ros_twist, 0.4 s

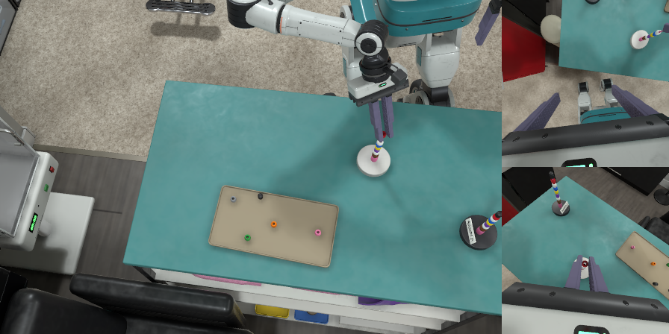R 469 -228 980, 49 13 -87, 25 -97 0, 16. L 325 78 1109, 0 0 -100, 0 -100 0, 128. Base. Camera 1017 -551 2194, -39 -1 -92, 14 99 -6

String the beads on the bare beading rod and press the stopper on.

right_twist: {linear: {x: 0.001, y: 0.001, z: -0.043}, angular: {x: 0.00, y: -0.01, z: 0.00}}
right_gripper: {position: 0.000}
left_twist: {linear: {x: 0.000, y: 0.000, z: 0.000}, angular: {x: 0.00, y: 0.00, z: 0.00}}
left_gripper: {position: 0.128}
cmd_vel: {linear: {x: 0.000, y: 0.000}, angular: {z: 0.000}}
